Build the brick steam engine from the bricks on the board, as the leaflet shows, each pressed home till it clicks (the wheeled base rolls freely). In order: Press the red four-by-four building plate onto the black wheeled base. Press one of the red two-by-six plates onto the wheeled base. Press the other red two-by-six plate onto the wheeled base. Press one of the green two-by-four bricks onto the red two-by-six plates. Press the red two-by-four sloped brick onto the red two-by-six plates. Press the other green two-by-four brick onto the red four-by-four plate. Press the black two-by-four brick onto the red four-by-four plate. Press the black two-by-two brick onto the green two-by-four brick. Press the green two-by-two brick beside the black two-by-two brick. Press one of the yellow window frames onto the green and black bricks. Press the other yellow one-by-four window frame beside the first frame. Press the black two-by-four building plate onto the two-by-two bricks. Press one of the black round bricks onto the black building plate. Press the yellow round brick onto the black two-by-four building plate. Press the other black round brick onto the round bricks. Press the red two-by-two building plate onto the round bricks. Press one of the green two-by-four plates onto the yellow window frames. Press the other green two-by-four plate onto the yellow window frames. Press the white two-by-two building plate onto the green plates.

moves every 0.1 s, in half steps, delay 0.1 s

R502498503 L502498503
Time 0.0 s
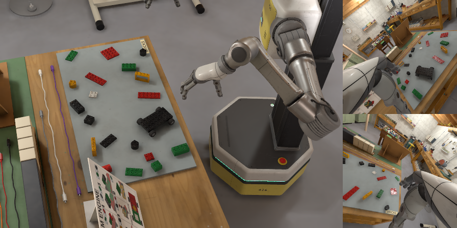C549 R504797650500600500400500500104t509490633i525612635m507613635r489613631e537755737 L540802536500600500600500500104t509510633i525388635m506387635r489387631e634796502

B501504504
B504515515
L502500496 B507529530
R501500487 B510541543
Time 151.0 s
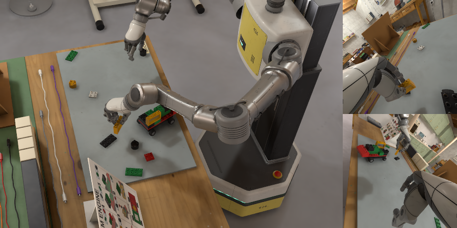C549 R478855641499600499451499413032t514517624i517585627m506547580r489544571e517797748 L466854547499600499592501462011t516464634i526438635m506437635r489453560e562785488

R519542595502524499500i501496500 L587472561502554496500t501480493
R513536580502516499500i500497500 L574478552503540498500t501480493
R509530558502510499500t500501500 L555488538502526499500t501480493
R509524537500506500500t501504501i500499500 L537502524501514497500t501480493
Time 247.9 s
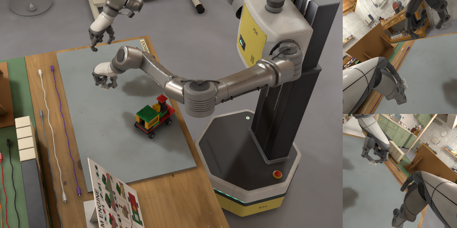C549 R442841634500600500426500433034t514516625i516586626m507547580r489544571e503790730 L454849582498600500593501464006t517465622i518434624m507452570r489454562e540785510

L604490421500532496500t501492498m500499498
L604492421500530496500t501492497
L600492423501526497500t501492497
L597492425501524497500
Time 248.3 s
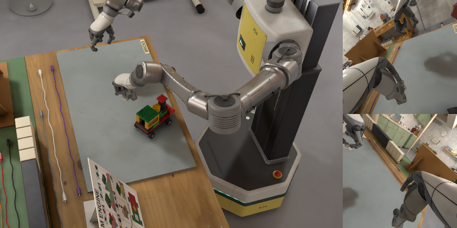C549 R442841635500600500426500433034t514516625i516586626m507547580r489544571e503790730 L473847568498600500584501446006t517465623i518434624m507451568r489454561e555782495

L585494436500518496500
L569500448501512494500e562478467
L548510464501508497500
L529514479
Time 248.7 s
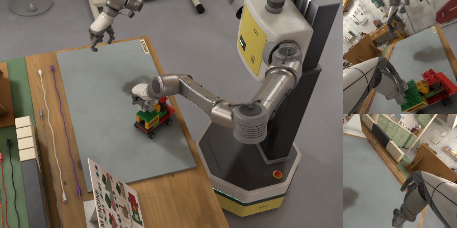C549 R442841634500600500426500433034t514516625i516586626m507547580r489544571e503790730 L489847556499600500578501437006t517465622i518434624m507451568r489454561e572777483

L515510490t500494498
L505504497501500497500t500496498i501504498
Lt500497499m500501502r500501501
Lt500497499m500501503r500501502
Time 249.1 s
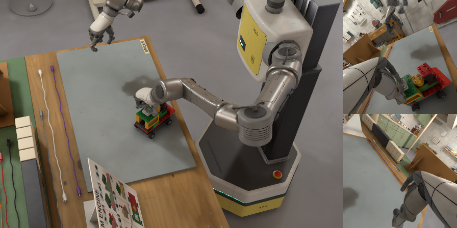C549 R442841634500600500426500433034t514516625i516586626m507547580r489544571e503790730 L491849554500600500577500436006t517465622i519434624m507452568r489454561e576778481

L503498501i500503499r500501502
Lm500500502r500500502
hold
L502498503
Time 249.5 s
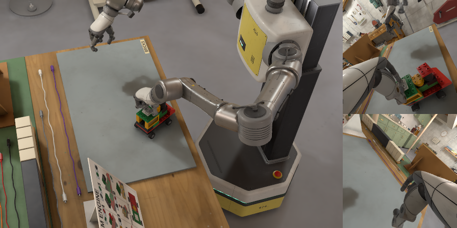C549 R442841634500600500426500433034t514516625i516586626m507547580r489544571e503790730 L492849554500600500577500436006t517465622i518435624m507452571r489455563e576778481

hold
hold
hold
L502502499500502500500
L502504499501502502500
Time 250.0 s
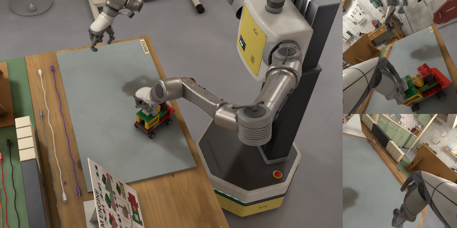C549 R442841634500600500425500433034t514516625i516586626m507547580r489544571e503790730 L492849554500600500577500436006t517465622i518435624m507452571r489454564e576778482

L503506501501502502500
L503504501
L501504502
hold
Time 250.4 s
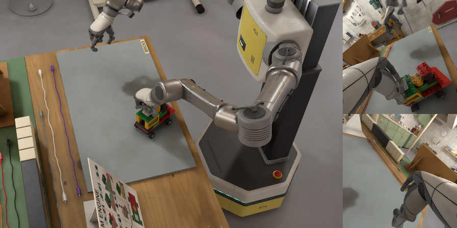C549 R442841634500600500425500433034t514516625i516586626m507547580r489544571e503790730 L491850554500600501576501435006t517465622i518435624m507452571r489454564e576779481

L503502501
hold
Lt500496499
Lt501495498i501504498
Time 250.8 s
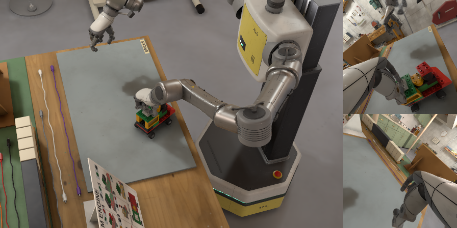C549 R442841634500600500425500433034t514516625i516586626m507547580r489544571e503790730 L491850554500600501576501435006t517465622i518435624m507452571r489454564e576779481

Lt501494498i501505498m500500499r500500499
L502508499t500493498i501506498m500499498r500500498
L503516501t501492498i501507497m500499497r500499497
L503522501
L503526501t501492498
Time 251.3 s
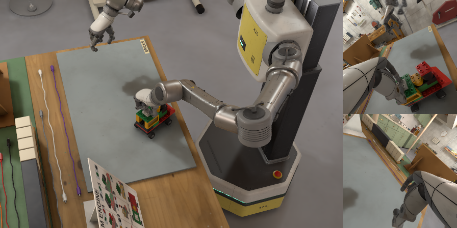C549 R442841635500600500425500433034t514516625i516586626m507547580r489544571e503790730 L491851554499600501576501435007t517466622i518435623m507451569r489454562e576779481

L502526499t501491498
L502522499
L502510499
L502498499
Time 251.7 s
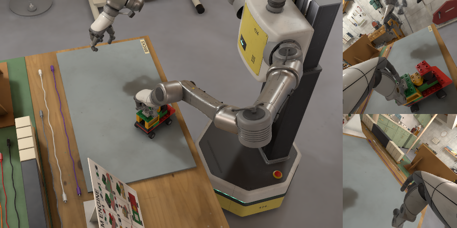C549 R442841635500600500426500433034t514516625i516586626m507547580r489544571e503790730 L491852554499600501576501435007t517466621i519435622m507451568r489453561e575780481

L503498501
hold
L506498501
hold
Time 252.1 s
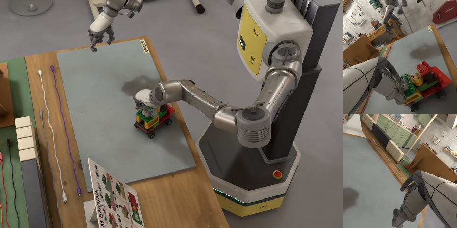C549 R442841634500600500425500433034t514516625i516586626m507547580r489544571e503790730 L491851554500600501576501435007t517466622i519435623m507451568r489453561e575780481

Lt500492497i501507497m500500499
Lt500495498i501505498
Lt500498499i500502499m499500500
L502496499t500501500i500499500m500500501
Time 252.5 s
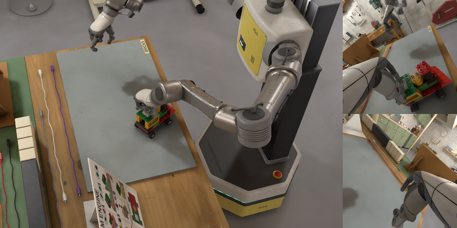C549 R442841634500600500425500433034t514516625i516586626m507547580r489544571e503790730 L491851554500600501576501435007t517465622i518435623m507451568r489453561e576780481

L502494499
L500488500t500502500i500499500
L497478492t500502500i500498500m500501502r500501502
L490470480t499505500i499494500m500501506r500502505
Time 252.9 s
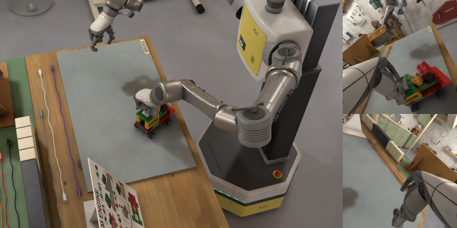C549 R442841634500600500425500433034t514516625i516586626m507547580r489544571e503790730 L491850554500600501576501435008t517466622i518434623m507451569r489453561e576779481

L476468456t499508500i499491500m500500506r500501506
L464474433t499508500i499491500m500500507r500501506
L457478418m499501506r500501505
L455482415r500501504
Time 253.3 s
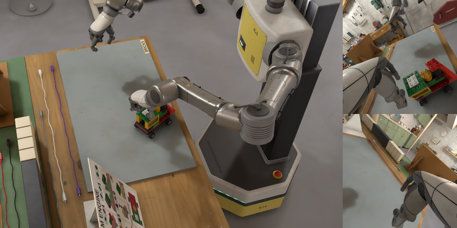C549 R442841635500600500425500433034t514516625i516586626m507547580r489544571e503790730 L486845545500600501576501435020t516474622i517425623m507452576r489455567e578776481

L460486423497502499500e489502505
L467488438m500500501e485500507
R503498501 L476490456
L486494471
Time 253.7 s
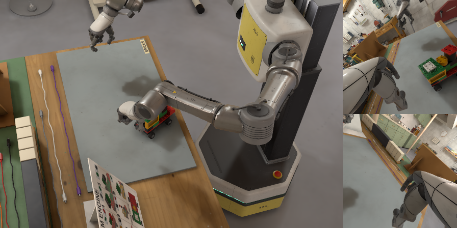C549 R442841634500600500425500433034t514516625i516586626m507547580r489544571e503790730 L478842529500600501575500434022t515476622i517422623m506453580r489456571e577776481

L495496484
hold
hold
hold
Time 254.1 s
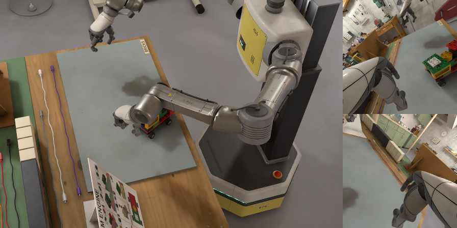C549 R442841634500600500425500433034t514516625i516586626m507547580r489544571e503790730 L475841524500600500575500434023t515476622i517422623m506453580r489456571e576776482

hold
hold
hold
hold
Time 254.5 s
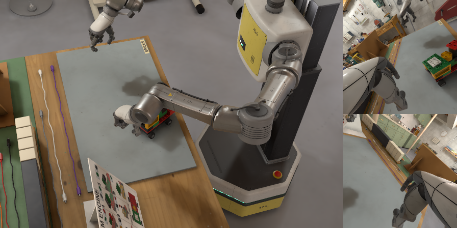C549 R442841634500600500425500433034t514516625i516586626m507547580r489544571e503790730 L475841524500600500575500434023t515476622i517422623m506453580r489456571e576776482

hold
hold
hold
hold
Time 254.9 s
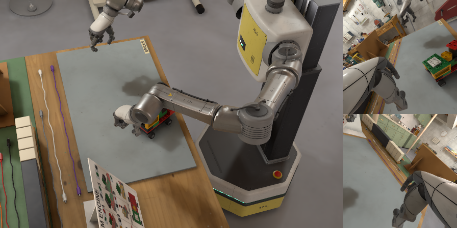C549 R442841634500600500426500433034t514516625i516586626m507547580r489544571e503790730 L475841524500600500575500434023t515476622i517422623m506453580r489456571e576776482

done
